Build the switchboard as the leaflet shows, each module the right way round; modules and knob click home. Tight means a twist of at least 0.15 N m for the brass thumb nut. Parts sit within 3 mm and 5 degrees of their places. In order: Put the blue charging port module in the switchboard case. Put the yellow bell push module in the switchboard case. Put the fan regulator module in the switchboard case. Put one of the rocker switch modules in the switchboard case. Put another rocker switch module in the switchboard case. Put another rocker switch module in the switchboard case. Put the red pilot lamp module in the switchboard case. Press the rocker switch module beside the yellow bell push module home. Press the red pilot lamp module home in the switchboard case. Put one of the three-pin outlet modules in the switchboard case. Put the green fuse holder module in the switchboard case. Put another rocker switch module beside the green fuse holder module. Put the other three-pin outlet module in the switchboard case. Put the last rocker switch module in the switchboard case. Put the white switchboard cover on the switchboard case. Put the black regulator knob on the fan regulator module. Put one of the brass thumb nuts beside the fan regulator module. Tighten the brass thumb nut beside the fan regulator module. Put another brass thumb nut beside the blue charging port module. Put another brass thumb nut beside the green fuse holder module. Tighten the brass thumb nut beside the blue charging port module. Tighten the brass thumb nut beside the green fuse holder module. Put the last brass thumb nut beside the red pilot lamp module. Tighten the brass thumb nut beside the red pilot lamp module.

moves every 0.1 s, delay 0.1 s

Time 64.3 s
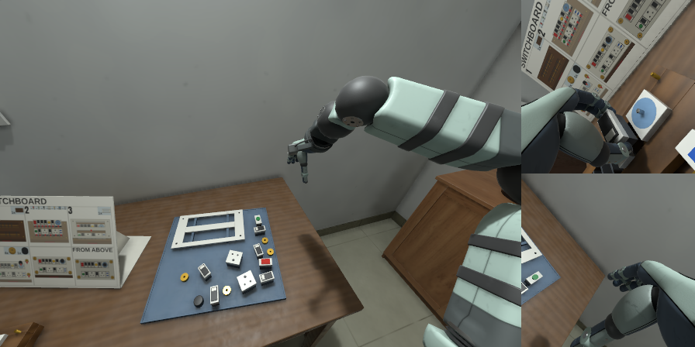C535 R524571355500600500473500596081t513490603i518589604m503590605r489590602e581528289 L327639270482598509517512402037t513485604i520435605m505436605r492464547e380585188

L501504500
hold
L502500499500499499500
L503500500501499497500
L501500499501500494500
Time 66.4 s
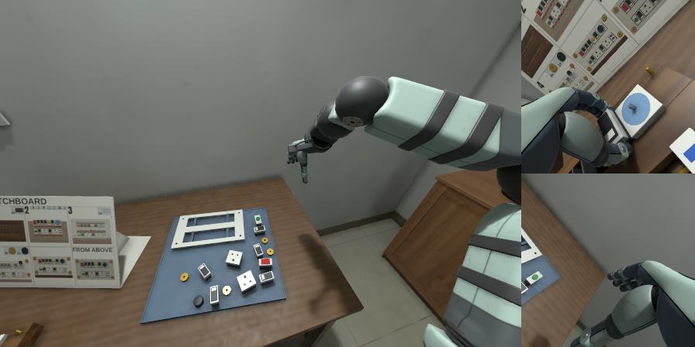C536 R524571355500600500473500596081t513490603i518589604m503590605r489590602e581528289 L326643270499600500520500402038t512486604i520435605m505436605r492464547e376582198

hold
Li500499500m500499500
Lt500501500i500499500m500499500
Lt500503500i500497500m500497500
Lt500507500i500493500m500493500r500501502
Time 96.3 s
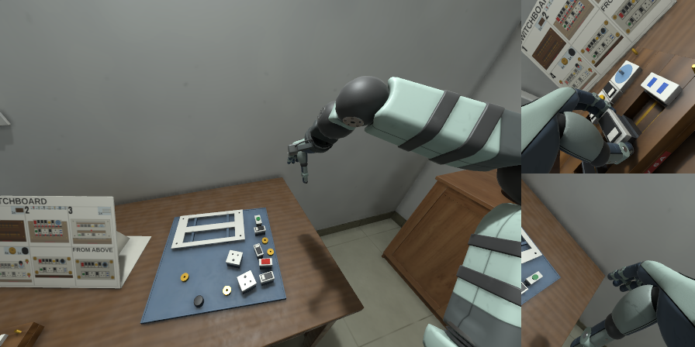C535 R524571355500600500473500596081t513490603i518589604m503590605r489590602e582528289 L324643249502600508516508402038t513486605i520434605m506436605r492464547e376558216

L501504502493500499500
L501503501496500499500
L501502500t500486497m499507499
hold
hold
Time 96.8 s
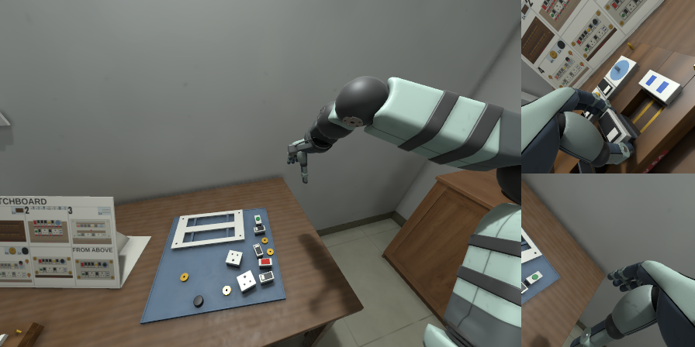C535 R524571355500600500473500596081t513490603i518589604m503590605r489590602e581528290 L323643250504600500516499401038t513486604i520435605m505437605r492464547e376557218

L502500499
L502498499t500489499m500506499
L502498499t500496500i500501500m500502500
Lt500501500i501500500m500500499
Li500499500m500499500
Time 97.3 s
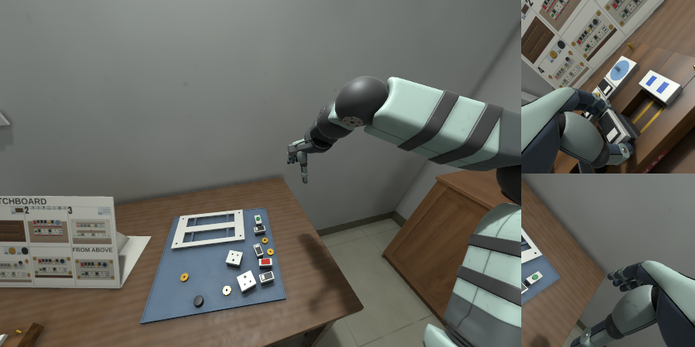C536 R524571355500600500473500596081t513490603i518589604m503590605r489590602e582528289 L324643250505600500516499401039t513487604i520434605m505436605r492464547e376557218

Lt500501500i500499500
Li500499500m500499500
Lt500503500i500497500m500497500
Lt500506500i500494500m500492500r500501502
Lt500505500m500493500r500502505
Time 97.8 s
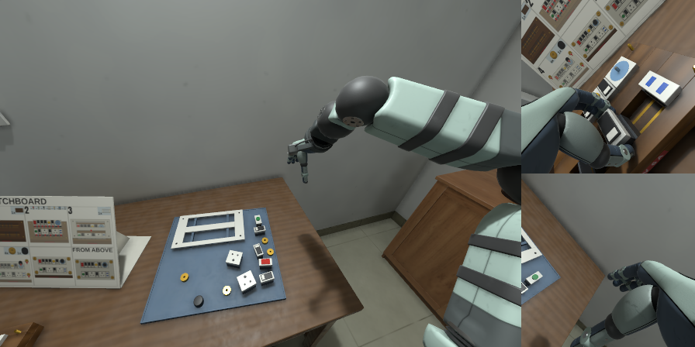C536 R524571355500600500473500596081t513490603i518589604m503590605r489590602e582528289 L324643250505600500516499401044t513490604i520432605m505433605r492464547e376557218

Lr500502506
Lr500501505
Lr500500504
hold
L501497499r500500502
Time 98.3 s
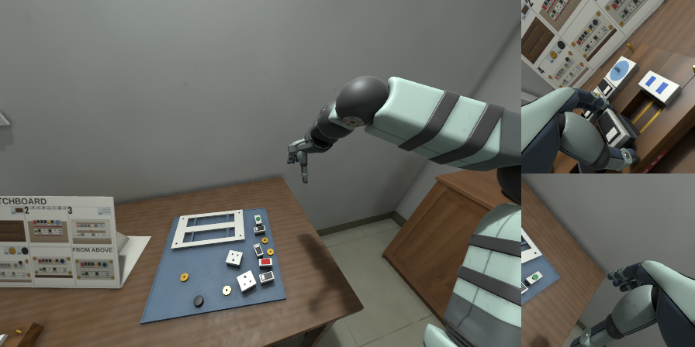C535 R524571355500600500473500596081t513490603i518589604m503590605r489590602e582528289 L324643250505600500516499401054t513494604i520427605m505427605r492466554e376557218

L501494499
L501485499
L502477499500500501500
L503480497500498503500
L504488492498495504500
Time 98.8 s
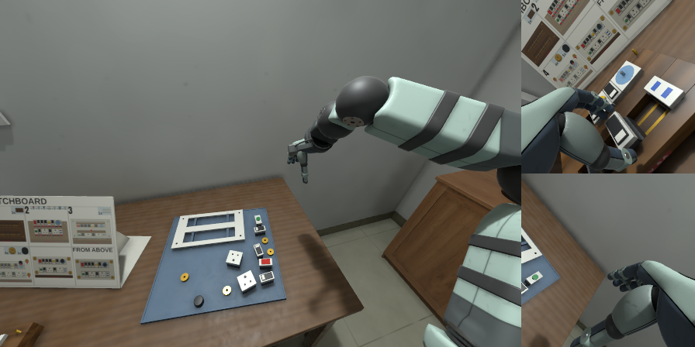C535 R524571355500600500473500596081t513490603i518589604m503590605r489590602e582528289 L324637250503600500516499401054t513494604i520427605m505427605r492466555e378551219

L505493483494496502500
L505497477491498499500
L504507482
L502517492
L501520498499500500500
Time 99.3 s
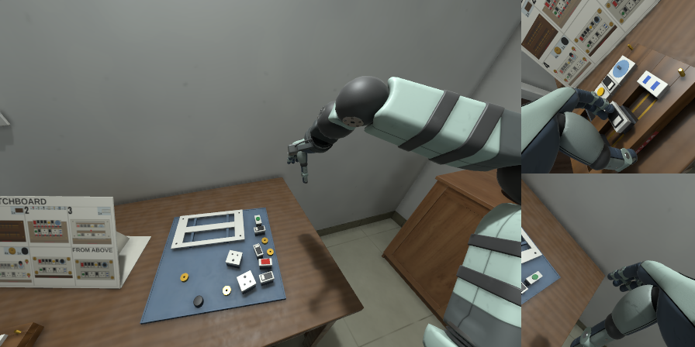C535 R524571355500600500473500596081t513490603i518589604m503590605r489590602e581528289 L325637242502600491521491403054t513494604i520427605m505427605r492466555e379549222

L501518499
L501517498m501499501
L500516497
hold
hold
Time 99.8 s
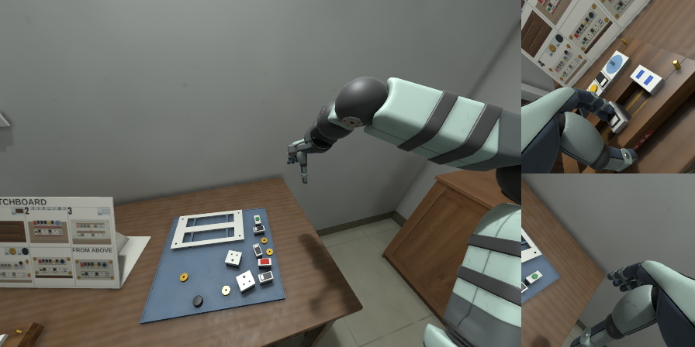C535 R523571355500600500473499596081t513490603i518589604m503590605r489590602e580528290 L324640243500600492520492402052t513494604i520429605m505429604r492466555e377551222

Lm501497501
Ri501500500r500493501 Li501497501m501496502
Rm501500500r500468497
Ri502500500m502500500r501447476
Rr502453458 Li501496500m501495502
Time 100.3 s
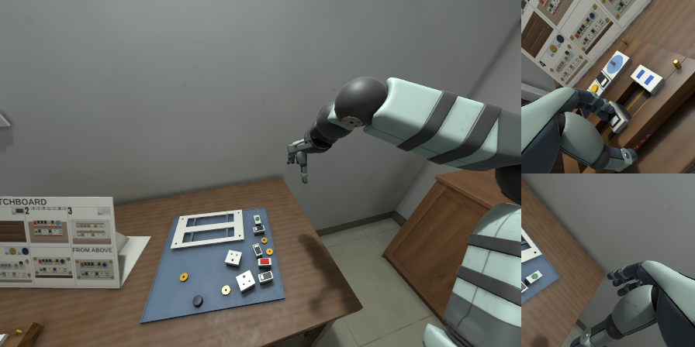C535 R523571356500600500473499596081t513490603i519589604m504590605r490559599e580528290 L324640243500600493520493402052t513494604i520429605m505429605r492466555e377551222

Rr502474460 L501513496497500498500
Rr501493476 Lm501494502
Li501495500
Rr500500495
R495505500500496500500t500503501i500494501m500497500r500501496 L504504498t500501500i501495500m501493502
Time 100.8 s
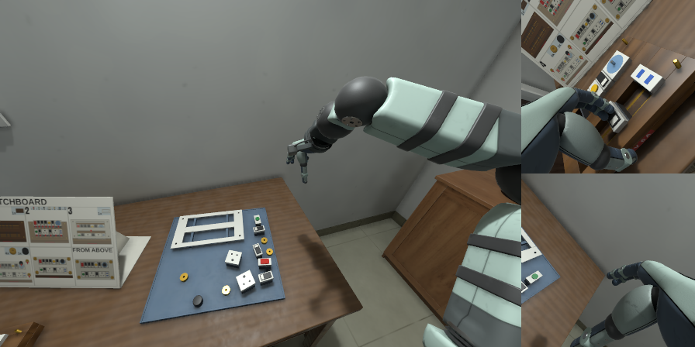C535 R523571356500600500473499596081t513489603i520589604m505590605r492533558e580528290 L324640243500600493520493402053t513494604i520428605m505429605r492466555e377551222

R491515501500489500500t500507501i500490501m500493500 L508489500497502498500i501494500m501493502
R486529502500480500500t500510501i500488501m500490500 L522479507498507499500i500498500m501494501
R484541502500472500500t500511501i500490500m500489500 L542477517499514500500i499502500m500500499
R482550502500466501500t500510500i500496500m500490500 L559484522500519500500i499503500m499504499
R480552503500463501500t500504500i500497500m500495500 L564493525501521500500
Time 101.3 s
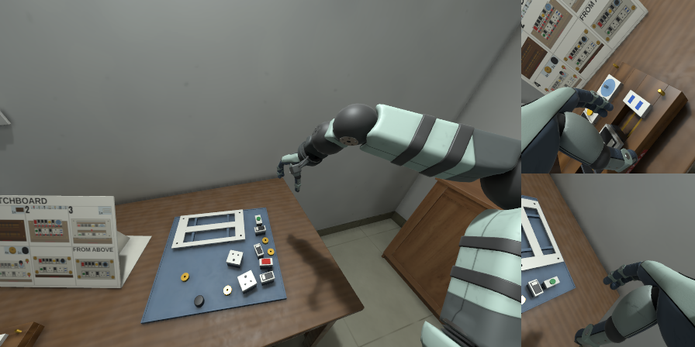C535 R516587356500600500439500579062t513502605i520575605m505577605r492534555e586537296 L341633248500600491503491400057t513495604i520425605m506424606r492466555e385539231

R477554503500462500500t500504500m500496500 L563498525502522500500
R475554503500462500500t500505500i500496500m500497500 L562500525502522499500i500501500
R476553503500462501500t501519499i500490500m500491499r500500498 L562500525501521499500e523486528
R477554503500462501500t500501500i501500500m500499500r500499500 L564500525501522499500e526487529
R478554503500463501500i500502500r500500501 L564499525501522499500
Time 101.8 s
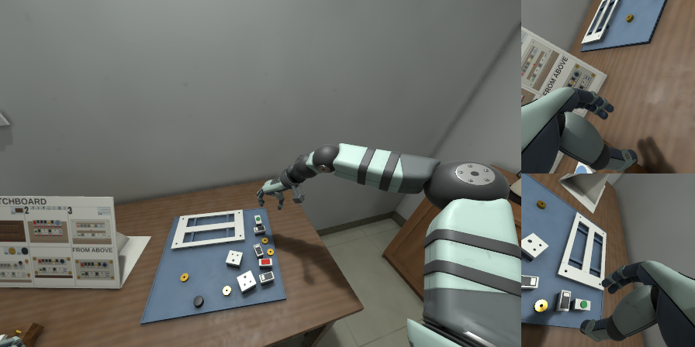C536 R504616358500600500402500522041t513515605i520568606m505569605r492534554e578549309 L373633262497600494465494407056t513495604i520427605m505426606r492466555e398531246

R479554503500465500500t499491500r500500501 L563499525502521499500
R483549502501471500500m500502500 L562499525502521499500
R489539500501482501500 L562499525501521499500
R495526499501492501500 L563499524501521498500
R500512499500497500500 L564499524501521498500
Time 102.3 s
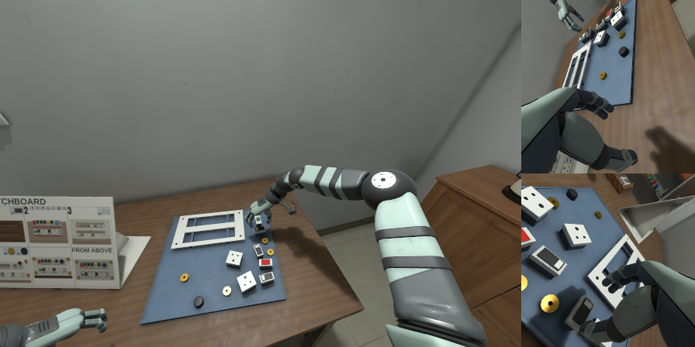C536 R496639359500600500402500479054t512506605i520573606m505573605r492534556e562561317 L406633276497600497432496427056t513495604i520427605m505426606r492466555e415527260

L563499525501521499500e542501525
L561499525501521499500e545502523
L561499525501521498500e545504518
L562499525501521498500e542504513
L557499523501519498500e531501506
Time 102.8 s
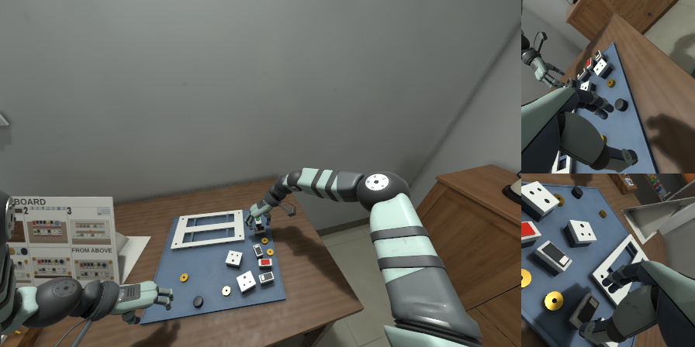C536 R496640359500600500402500479054t512506605i520573606m505573605r492534556e561561318 L438633290499600499409499458056t513495604i520427605m505426606r492466555e438528270

L547499518501516498500e519499501
L531499512501511499500e508499500
L514499505501505499500e502500500
hold
hold
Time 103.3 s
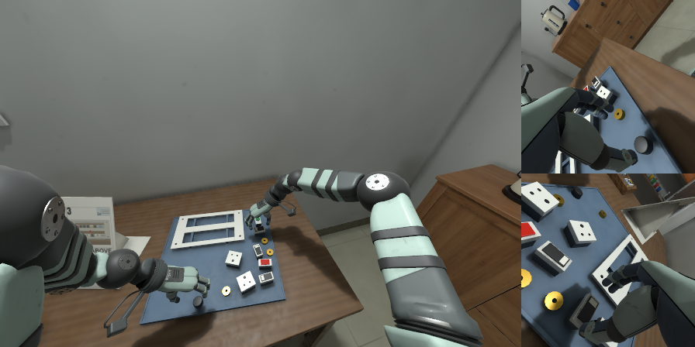C536 R495639359500600500402500479054t512506605i520573606m505573605r492534556e561561318 L452633296501600500404500474056t513495604i520427605m505426606r492466555e443527270

hold
hold
hold
R500499498
hold
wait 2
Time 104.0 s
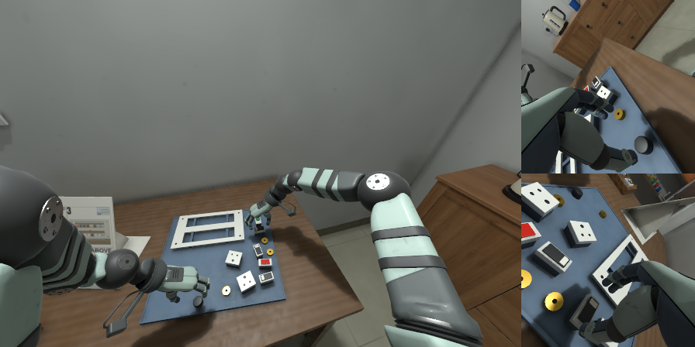C536 R495639359500600500402500479054t512506605i520573606m505573605r492534555e561561318 L452633296501600500404501474056t513495604i520427605m505426606r492466555e443527270

R500509501501499500500
R501519502
R501524501500499500500
R501522501
R500514499
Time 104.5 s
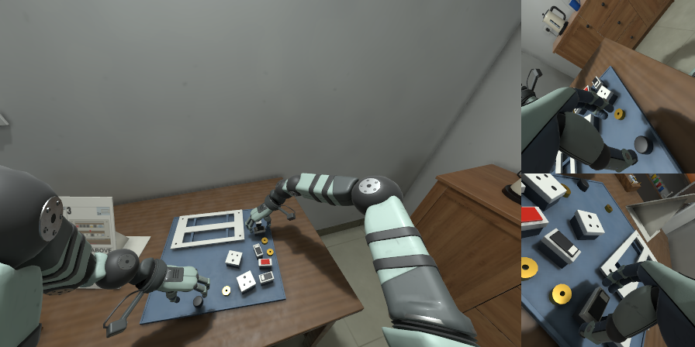C536 R496648360500600500403500477054t512506605i520573606m505573605r492534555e559566319 L452633295501600500404501474056t513495604i520427605m505426606r492466555e443527270

hold
hold
Rt500502500i500499500m500498500
Rt500505500i500496500m500495500
Rt500508500i500492500m500491500
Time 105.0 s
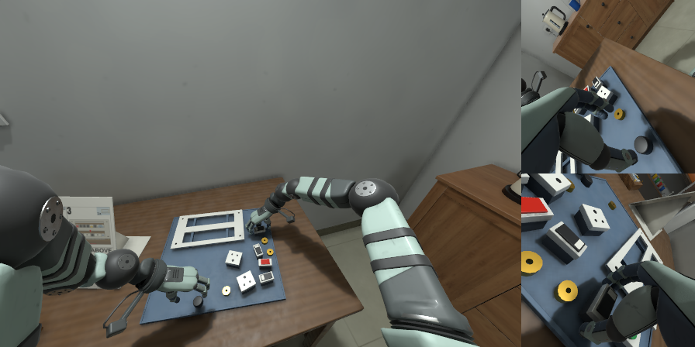C536 R496649360500600500403500477052t513507605i520572606m505571605r492534555e559567319 L452633296501600500404501474056t513495604i520427605m505426606r492466555e443527270

Rt500511500i500489500m500489500
Rt500503500i500499500m500498500
Rt500507499i500499499m500498499r500500498
Rt501513498i500497499m500496498
Rt501514498i499495499m500494498r500500497
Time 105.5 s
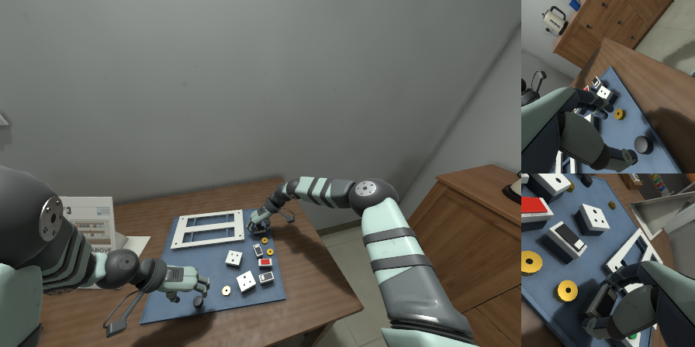C536 R496649360500600500403500477040t513513605i520567605m505566605r492534554e559567319 L452633295501600500404501474056t513495604i520427605m505426606r492466555e443527270

Rt501514497i499492499m500491498
Rr500500498
Rr500500498
Rr500500498
Rt500514498r500500498
hold
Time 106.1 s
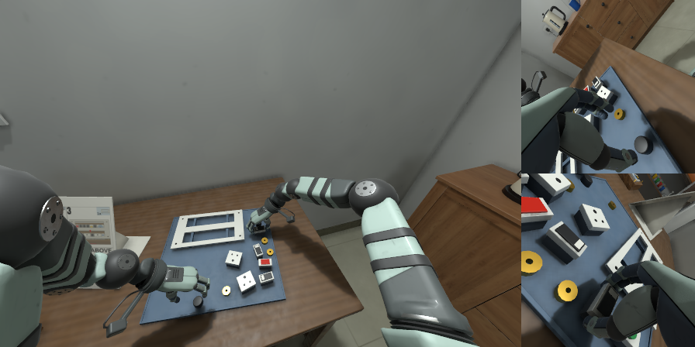C536 R496649360500600500403500477038t513514604i519565605m505565605r492534550e559567319 L452633295501600500404501474056t513495604i520427605m505426606r492466555e443527270

Rr500501498
R500496499 L502499500
R500483499e503495499 L515499508500502500500e501499500
R500468499r500501498 L530500518500504500500e500499500
R500459499 L544499527501506500500e502502502
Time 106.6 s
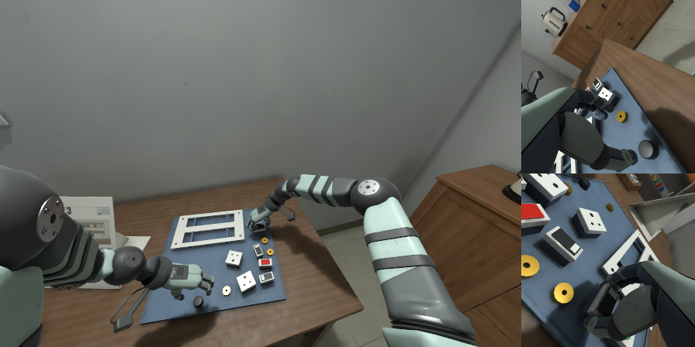C536 R496643360500600500403500477038t512514604i519565605m505565605r492535548e560564318 L458633299501600500403501476056t513495604i520427605m505426606r492466555e444527270

R500462499 L552499532501507500500e504506506
R500475499 L557499535500507500500e505511511
L558499536500507500500e505516515
L557500535501507500500e505521518
L554501533501506500500e507526521
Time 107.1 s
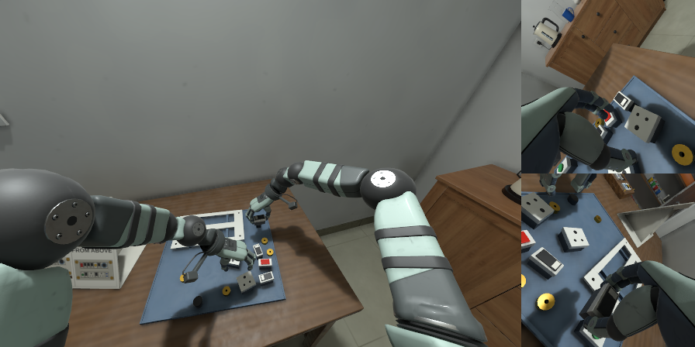C536 R496633360500600500403500477038t512514604i519565605m505565605r492536547e561558317 L487633318500600500401500489056t513495604i520427605m505426606r492466555e446533276

L543509526501505500500e508530521
L529515517501504500500e504530519
L515512507
L504504502500500499500
hold
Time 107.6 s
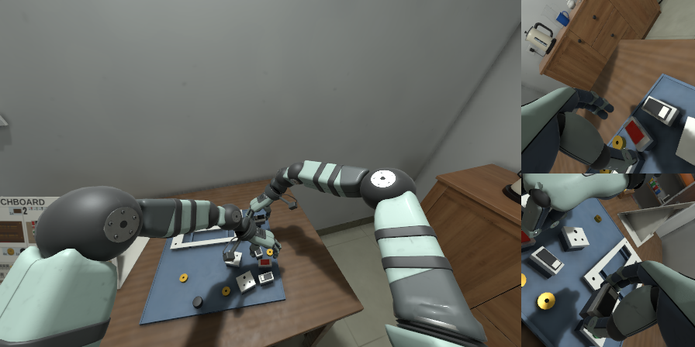C536 R496633360500600500403500477038t512514604i519565605m505565605r492536547e561558316 L501638326500600500400500495056t513495604i520427605m505426606r492466555e449543282

hold
hold
hold
L500512497501501500500
L501525495501501501500e497518510
L501531496
